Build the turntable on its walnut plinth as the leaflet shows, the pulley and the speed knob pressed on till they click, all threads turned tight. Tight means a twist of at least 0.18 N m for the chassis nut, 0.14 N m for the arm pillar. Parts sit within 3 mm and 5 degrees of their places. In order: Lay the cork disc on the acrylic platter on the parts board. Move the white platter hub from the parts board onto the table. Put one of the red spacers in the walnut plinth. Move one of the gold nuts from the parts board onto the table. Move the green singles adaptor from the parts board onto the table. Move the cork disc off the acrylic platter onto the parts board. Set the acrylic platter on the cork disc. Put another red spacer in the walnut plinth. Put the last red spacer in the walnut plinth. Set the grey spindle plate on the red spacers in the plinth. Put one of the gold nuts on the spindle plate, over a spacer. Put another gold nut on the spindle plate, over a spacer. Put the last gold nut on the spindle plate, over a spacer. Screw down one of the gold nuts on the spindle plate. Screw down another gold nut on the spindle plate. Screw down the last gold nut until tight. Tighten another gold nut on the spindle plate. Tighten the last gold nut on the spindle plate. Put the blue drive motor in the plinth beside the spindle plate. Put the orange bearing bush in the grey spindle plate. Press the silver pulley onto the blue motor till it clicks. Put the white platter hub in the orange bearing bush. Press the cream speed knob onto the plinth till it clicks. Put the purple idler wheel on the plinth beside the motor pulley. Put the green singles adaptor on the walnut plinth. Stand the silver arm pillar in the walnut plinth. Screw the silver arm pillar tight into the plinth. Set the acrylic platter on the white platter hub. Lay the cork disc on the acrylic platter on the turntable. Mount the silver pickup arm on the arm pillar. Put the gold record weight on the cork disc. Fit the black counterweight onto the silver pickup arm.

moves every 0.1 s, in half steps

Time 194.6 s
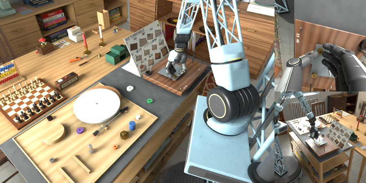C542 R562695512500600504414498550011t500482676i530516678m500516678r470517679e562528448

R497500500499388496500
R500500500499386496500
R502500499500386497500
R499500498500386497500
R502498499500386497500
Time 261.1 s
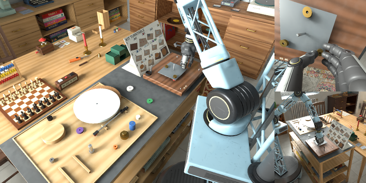C542 R583697538497600499555503584010t500481677i530516678m500514677r470517679e542550464

R498510497497598500500t500500497m500504503e452534504
R498510497497596500500t500501497e448536502
R498510497496594498500t500502497
R498510497497594500500t500501499m500505503
R499512498497594500500t500500501
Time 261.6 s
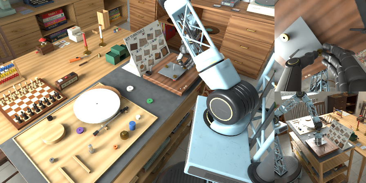C542 R583697537497600499598503521009t500482674i530516678m500514677r470517679e530557464

R498510497496596501500t500499502m500507503
R496510498496596501500m500508503e460540504
R496510498497594500500t500499502m500508503
R497506500497592500500t500498503
R500506500497590500500t500497504m500497500
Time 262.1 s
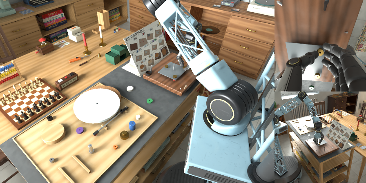C542 R583697537496600499575502434016t500483675i530516678m500522680r470517679e521565464

R501508502496590498500t500495504m500495499e466538502
R500506500496582498500e467538500
R500496500499552498500t500494503m500497499
R502488499499512498500t500494501m500495498
R503490500500464500500t500495499m500497498
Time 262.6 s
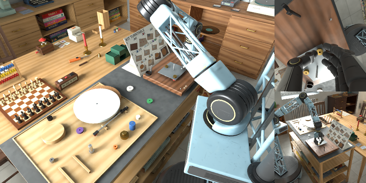C542 R583695537496600499531501405015t500478679i530516678m500517678r470517679e516570463

R501494502501428502500t500500497m500499499
R501498502503414500500t500503498m500501500e526472500
R498498501503412500500t500504499
R497498500503412500500m500501501
R501498502503410500500e531470501
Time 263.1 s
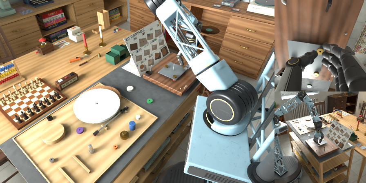C542 R583695537497600499587502451013t500480676i530516678m500516678r470517679e524562463

R500500500504408502500
R498500501504408502500
R501498502503408500500e534474498
R500498500503408500500
R497500500503408500500
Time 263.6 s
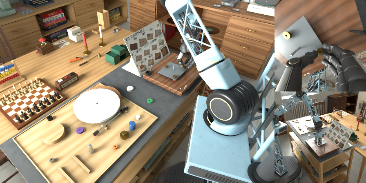C542 R583695537497600499594503534012t500481676i530516678m500517678r470517679e533554463

R500500500503408500500
R500500500501406502500e541476501
R498498501501404502500
R500498500504404502500
R500498500504404502500
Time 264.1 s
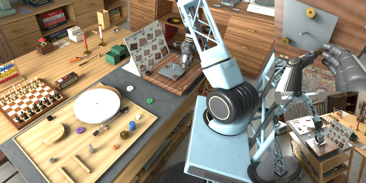C542 R583695537497600499533502594012t500481676i530516678m500517678r470517679e545547463

R500500500503404500500e544480501
R498500501503402500500
R497500500501400502500
R500498497501400502500
R500498500504400502500e547484499
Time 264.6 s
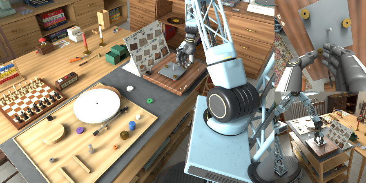C542 R583695537497600498446500584012t500481676i530516678m500517678r470517679e558541463

R499500498504400502500
R499500498503402500500
R500498500503430500500
R500498500501470502500
hold
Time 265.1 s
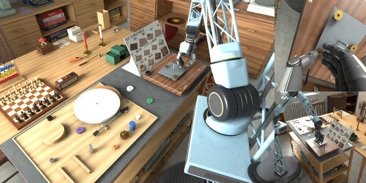C542 R582695537497600499405498530012t500481676i530516678m500517678r470517679e568539463

hold
R502502499500456500500
R500500497503412500500
R502500499504396502500
R500498500504396502500e547496499
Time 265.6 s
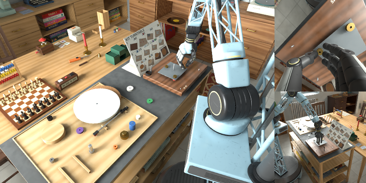C542 R583695537497600499402497480012t500481676i530516678m500517678r470517679e576538463

R500498500503396500500
R500498500503394500500
R502500499503394500500
R502500499504396502500
R499508498501422502500
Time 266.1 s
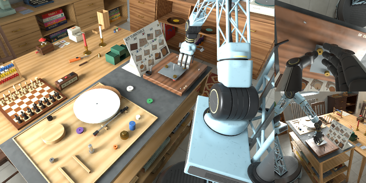C542 R583695537497600499462498407012t500481676i530516678m500517678r470517679e589537463

R500518500501464502500
R498520501500512500500e513512510
R500510500500550500500
R499508498497570500500
R497508500497584500500
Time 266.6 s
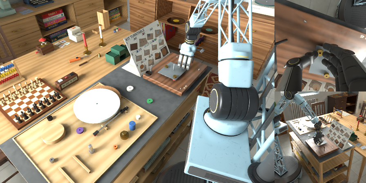C542 R583697537497600499451498413012t500481676i530516678m500517678r470517679e590539464

R499508498497596500500t500501500m500499500
R499508498497606500500m500498500
R499508498494608499500
R499508498494608499500m500497500
R499508498496608498500e438510505
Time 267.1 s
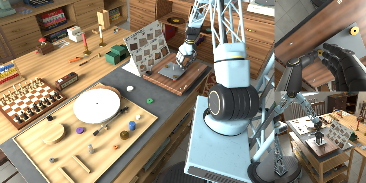C542 R583697537497600499401497487012t500481676i530516678m500517678r470517679e578539464

R499508498496608498500e435510505
R499508498496608498500e440514504
R499508498497608500500e444516503
R499508498497606500500e444516503
R499508498496606498500
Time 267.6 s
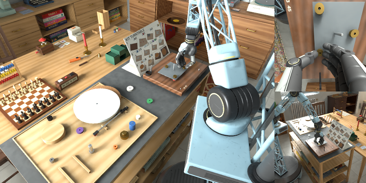C542 R583697537497600499434498575012t500481676i530516678m500517678r470517679e563541464

R499508498494604499500
R499508498497604500500
R499508498497604500500m500500499
R499508498496604498500
R499508498496602498500
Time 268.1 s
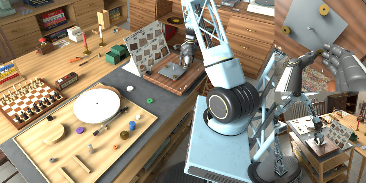C542 R583697537497600499522502598013t500481676i530516678m500517678r470517679e550546465

R499506498497600500500e446530502
R499506498497598500500m500498500
R499506498496598498500m500496501
R500506500496598498500
R499506498497598500500
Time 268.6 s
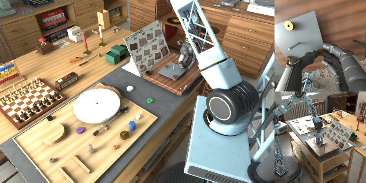C542 R583697537497600498585504552013t500481676i530516678m500517678r470517679e537553465

R499508498497596500500m500499500
R499508498497596500500e453536501
R497508500496596498500m500499499
R497508500496594498500
R499506498497592500500
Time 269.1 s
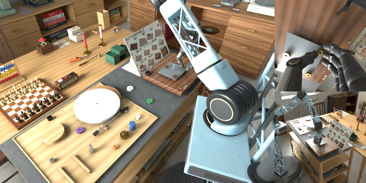C542 R583697537496600499592503460013t500481676i530516678m500517678r470517679e526561465

R499506498497592500500t500502500
R499506498496592498500e462538500
R499506498496590498500
R499504498499580498500t500501500m500499501
R499494498499548498500
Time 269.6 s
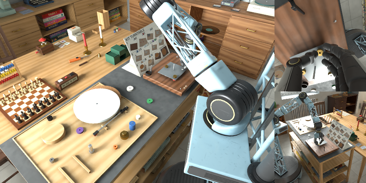C542 R583697537496600499536501407013t500481676i530516678m500517678r470517679e518568464

R499484498499506498500
R500486500500460500500t500502499e509484495
R501494502503426500500t500501499e522474498
R501500502503414500500
R500498500503412500500t500499500e531470501
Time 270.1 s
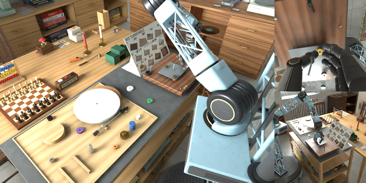C542 R583695537497600499568501427011t500482675i530516678m500516679r470517679e522564463

R501498502504410502500
R498500501502410503500
R501500502501408502500e534472501
R500498500503408500500
R500498500503408500500
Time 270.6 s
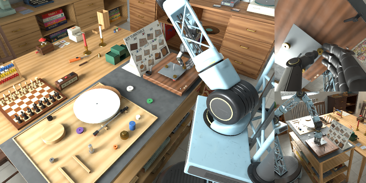C542 R583695537497600498600503502011t500482675i530516678m500516679r470517679e531556464

R500498500503426500500
R500500500501462502500
hold
R500500500500500500500
hold
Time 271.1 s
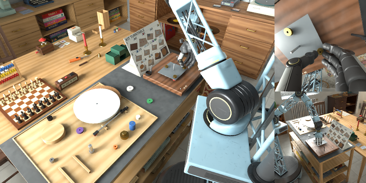C542 R583695537497600499593504536011t500481675i530516678m500516679r470517679e536552464

R500500500500482500500
R500500500501444502500e520486500
R500498500503416500500
R499500498504406502500
R500498500504404502500
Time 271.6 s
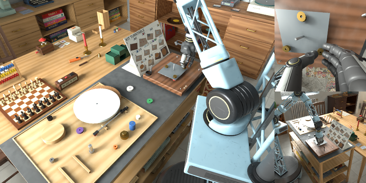C542 R583695537497600499555503584011t500481675i530516678m500516679r470517679e542548463

R501498502503402500500
R498498501503400500500
R497500500503400500500
R500500500504400502500e546484500
R499500498502400503500
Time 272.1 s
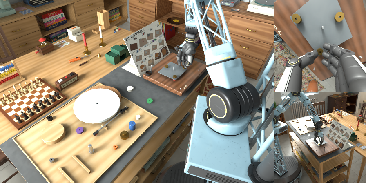C542 R583695537497600499475500597011t500481675i530516678m500516679r470517679e555542463

R499498498503400500500
R500498500503398500500
R499500498503396500500
R500500500504396502500
R502498499504396502500
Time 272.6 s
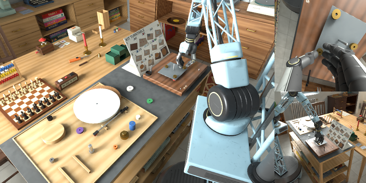C542 R582695537497600499404497526011t500481675i530516678m500516679r470517679e569539463

R502498499503396500500
R499500498503396500500e547496501
R499500498501394502500
R502500499502394503500
R503498500504396502500
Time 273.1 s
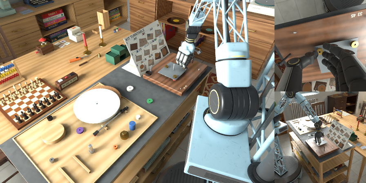C542 R583695537497600499425497434011t500481675i530516678m500516679r470517679e583537463

R500498500504396502500
R499500498503396500500e546504500
R502510499503426500500
R500520500
R500518500500516500500e514512512
